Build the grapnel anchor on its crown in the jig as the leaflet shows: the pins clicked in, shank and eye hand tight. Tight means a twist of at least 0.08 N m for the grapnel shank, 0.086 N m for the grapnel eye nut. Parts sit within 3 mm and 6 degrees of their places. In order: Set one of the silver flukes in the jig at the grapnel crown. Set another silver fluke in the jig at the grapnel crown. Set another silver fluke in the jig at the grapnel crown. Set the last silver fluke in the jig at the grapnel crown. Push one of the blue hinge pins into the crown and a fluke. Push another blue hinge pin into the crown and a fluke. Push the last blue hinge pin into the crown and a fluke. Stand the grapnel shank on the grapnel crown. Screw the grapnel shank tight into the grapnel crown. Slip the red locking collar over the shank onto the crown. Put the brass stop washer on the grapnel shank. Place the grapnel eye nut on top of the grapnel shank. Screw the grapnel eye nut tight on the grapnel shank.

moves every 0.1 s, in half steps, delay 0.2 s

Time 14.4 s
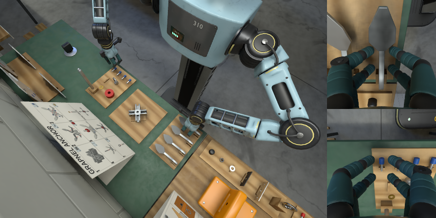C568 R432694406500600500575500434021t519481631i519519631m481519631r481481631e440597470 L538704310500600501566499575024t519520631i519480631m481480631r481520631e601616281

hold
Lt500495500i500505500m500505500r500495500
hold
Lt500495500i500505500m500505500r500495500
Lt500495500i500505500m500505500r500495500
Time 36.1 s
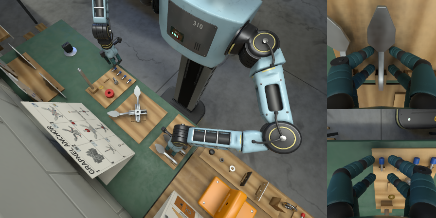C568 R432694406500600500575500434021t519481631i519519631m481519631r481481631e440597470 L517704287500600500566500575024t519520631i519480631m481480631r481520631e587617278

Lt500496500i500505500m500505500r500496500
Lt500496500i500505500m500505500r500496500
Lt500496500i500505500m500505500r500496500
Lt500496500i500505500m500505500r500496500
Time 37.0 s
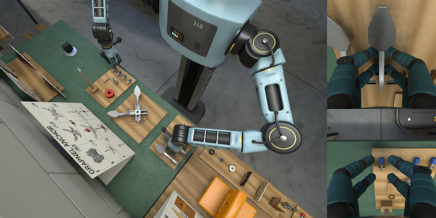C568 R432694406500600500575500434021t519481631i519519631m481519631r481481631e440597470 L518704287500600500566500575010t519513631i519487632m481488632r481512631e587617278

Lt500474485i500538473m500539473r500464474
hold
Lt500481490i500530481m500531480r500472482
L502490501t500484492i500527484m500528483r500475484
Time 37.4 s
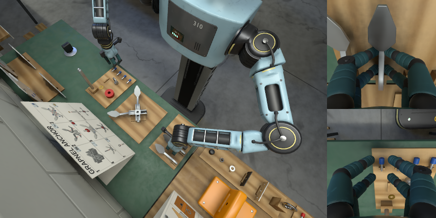C568 R432694406500600500575500434021t519481631i519519631m481519631r481481631e440597470 L518704287500600500566500575004t519510630i519490631m481490631r481510630e587617278

L502474501
L502450501
L501426503500498500500
L489418507500482500500t500483491i500529482m500529481r500473483
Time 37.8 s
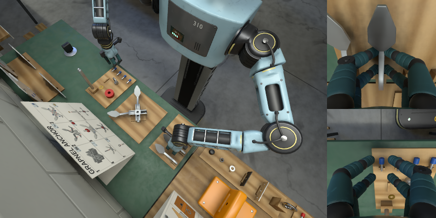C568 R432694406500600500575500434021t519481631i519519631m481519631r481481631e440597470 L517702287500600500566500575004t518510630i519490631m481490631r481510630e587616278

L469426517500456500500t500480489i500532479m500533478r500469480
L450448526501426498500t500478488i500535476m500535475r500467477
L432472537501402498500t500477487i500536474m500537473r500465475
L422488542500386500500
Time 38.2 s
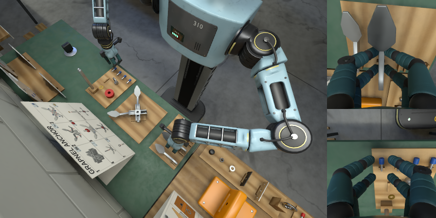C568 R432694406500600500575500434021t519481631i519519631m481519631r481481631e440597470 L515690288499600500558500582004t518510630i519490631m481490631r481510630e588612277

L417496546500378500500
L416498548499374502500
L413498549499372502500e408524518
L413498549499372502500e410522524
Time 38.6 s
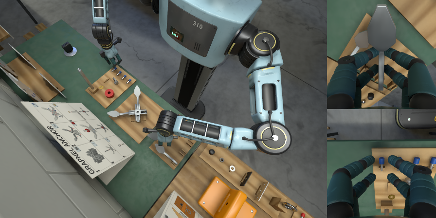C568 R432694406500600500575500434021t519481631i519519631m481519631r481481631e440597470 L502686294501600500496500600003t518510630i519491631m481490631r481510630e575615277

L413498549499372502500
L417500546499374502500
L418504545499378502500
L431514538499394502500
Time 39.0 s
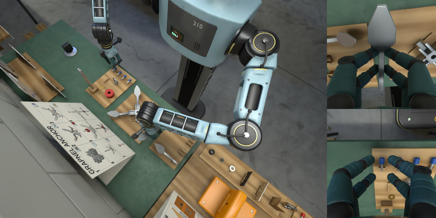C568 R432694406500600500575500434021t519481631i519519631m481519631r481481631e440597470 L486686303501600500426501567003t518510630i519491631m481490631r481510630e558620281

L445526530499418502500
L467540520499446502500
L485548510
L498542503
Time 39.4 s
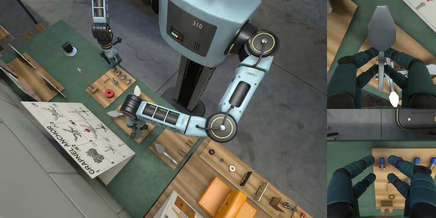C568 R432694406500600500575500434021t519481631i519519631m481519631r481481631e440597470 L472689310501600500400501506003t518510630i519491631m481490631r481510630e545624288

L503524499
L503508499499500502500
hold
hold
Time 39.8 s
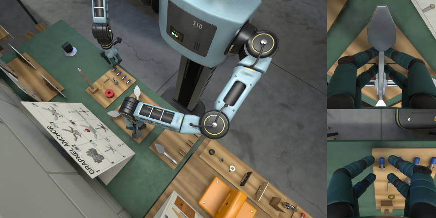C568 R432694406500600500575500434021t519481631i519519631m481519631r481481631e440597470 L470696311501600500400501494003t518510630i519491631m481490631r481510630e543628291

hold
L504500500
L505504499499498502500
L504508498
L504510498
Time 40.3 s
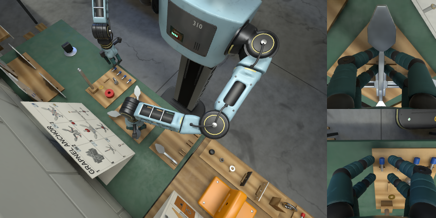C568 R432694406500600500575500434021t519481631i519519631m481519631r481481631e440597470 L470697311500600500400500494003t518510630i519491631m481490631r481510630e543628291

L503512499
L503512499
L503510499
L503510499
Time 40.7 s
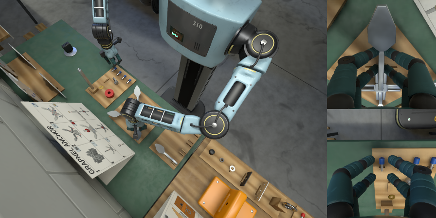C568 R432694406500600500575500434021t519481631i519519631m481519631r481481631e440597470 L470699311500600500400500493003t518510630i519491631m481490631r481510630e543629291

L502512501
L502512501
L502512501
L503510499
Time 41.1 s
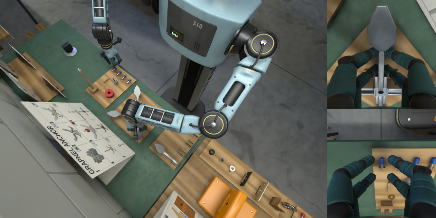C568 R432694406500600500575500434021t519481631i519519631m481519631r481481631e440597470 L470701311500600500400500493003t518510630i519491631m481490631r481510630e543630292

L503510502
L502506504
hold
L502500504
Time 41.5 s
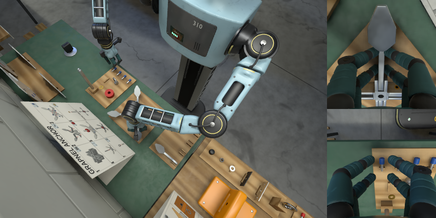C568 R432694406500600500575500434021t519481631i519519631m481519631r481481631e440597470 L470704311500600500400500493003t518510630i519491631m481490631r481510630e543630292

hold
hold
L502498501500500500500t501478488i499536474m499537472r499466476
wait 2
Lt500486494i499524487m499525486r499477488
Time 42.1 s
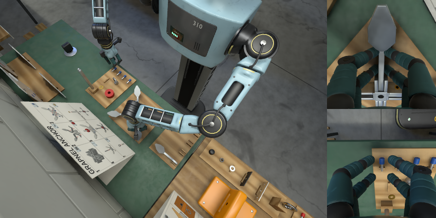C568 R432694406500600500575500434021t519481631i519519631m481519631r481481631e440597470 L470704311500600500400500493003t519510630i519491631m481490631r481510630e543631293

Lt500498499i500504498m500505498r500496498
L502496501t500502500i500498500m500498500r500502500
L502492501t500504500i500496500m500496500r500504500
L502472501t500507500i500492500m500492500r500507500
L505448499500498500500t500508500i500491499m500491499r500508500
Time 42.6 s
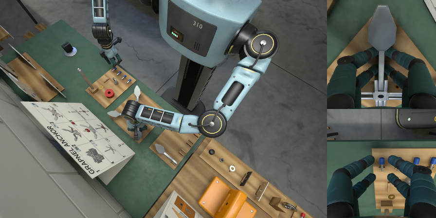C568 R432694406500600500575500434021t519481631i519519631m481519631r481481631e440597470 L470704311500600500400500493007t518512630i519489631m481489631r481511630e543631293

L513422489500494500500t500505501i500494500m500494500
L527412478500486500500r500503501
L551426453500472500500
L575452428501456498500
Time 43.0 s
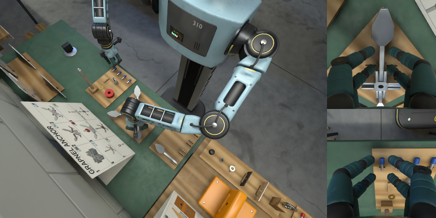C568 R432694406500600500575500434021t519481631i519519631m481519631r481481631e440597470 L471696311500600500400500492023t518520630i519481631m481481631r481519630e544628290

L596478408501444498500
L606490398501438498500
L610496395501436498500
L608498394501436498500
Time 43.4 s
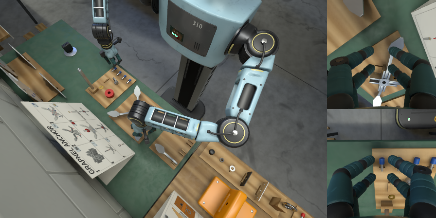C568 R432694406500600500575500434021t519481631i519519631m481519631r481481631e440597470 L482686300499600499405499469024t518520631i519480631m481480631r481520631e557624282

L600508405501440498500
L584520420501450498500
L556536447501468498500
L529542475
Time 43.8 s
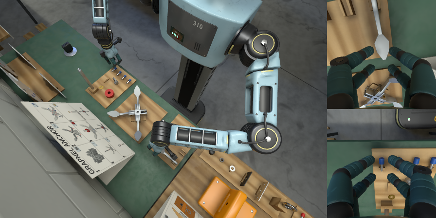C568 R432694406500600500575500434021t519481631i519519631m481519631r481481631e440597470 L500686282499600500424499435024t518520631i519480631m481480631r481520631e577622278

L510532492498496499500
L503516499
hold
hold
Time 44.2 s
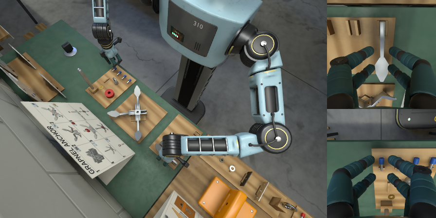C568 R432694406500600500575500434021t519481631i519519631m481519631r481481631e440597470 L508692275500600501434500425024t518520631i519480631m481480631r481520631e583623279

hold
L502514501
L500528500
L500540500
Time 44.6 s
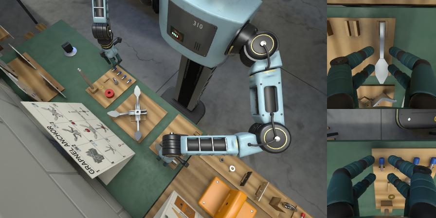C568 R432694406500600500575500434021t519481631i519519631m481519631r481481631e440597470 L508693275500600500434500425024t518520631i519480631m481480631r481520631e583623279

L502544501
L502542501
L503536499
L503522499
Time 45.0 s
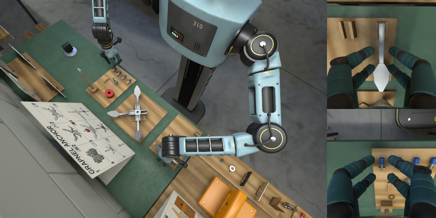C568 R432694406500600500575500434021t519481631i519519631m481519631r481481631e440597470 L507699275500600500434500425024t518520631i519480631m481480631r481520631e581625280

L502510501
hold
hold
hold
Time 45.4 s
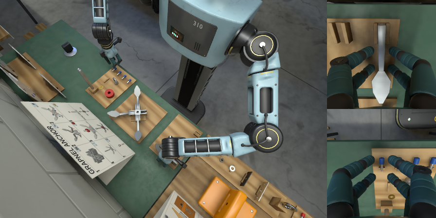C568 R432694406500600500575500434021t519481631i519519631m481519631r481481631e440597470 L507704275500600500434500425024t518520631i519480631m481480631r481520631e581627281

Lt500495500i500505500m500505500r500494500
hold
Lt500495500i500505500m500505500r500494500
Lt500495500i500505500m500505500r500494500
Lt500495500i500505500m500505500r500494500
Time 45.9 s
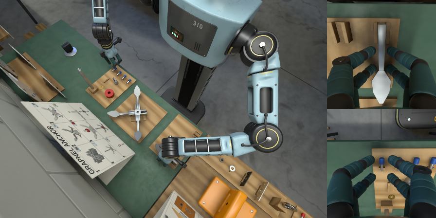C568 R432694406500600500575500434021t519481631i519519631m481519631r481481631e440597470 L507704275500600500434500425016t518516631i519483631m481484631r481515631e581627281

Lt500495500i500505500m500505500r500494500
Lt500495500i500505500m500505500r500499499
Lt500495498i500507497m500508497r500491496
Lt500486492i500522488m500522488r500476487
Lt500477486i500534477m500534477r500464476
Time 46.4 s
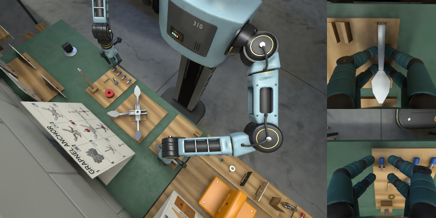C568 R432694406500600500575500434021t519481631i519519631m481519631r481481631e440597470 L507704275500600500434500425007t518511632i519488632m481488632r481511632e581627281

Lt500475485i500536474m500536474r500462473
hold
hold
L502482501t500477486
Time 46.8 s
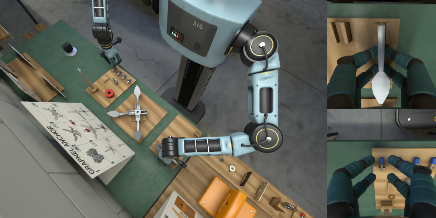C568 R432694406500600500575500434021t519481631i519519631m481519631r481481631e440597470 L507704275500600500434500425003t518509630i519490630m481490631r481509631e581627281

L502462501
L502434501500502500500
L501418505500508500500
L494420526500530500500
L487436550500556500500
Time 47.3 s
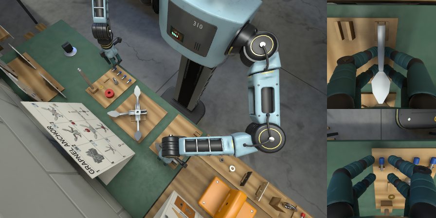C568 R432694406500600500575500434021t519481631i519519631m481519631r481481631e440597470 L507699275500600500433500426003t518509630i519490630m481490631r481509631e582625280

L477460575501586498500
L471480592501608498500
L467492604501622498500e450498498
L468498609502626501500e444496500
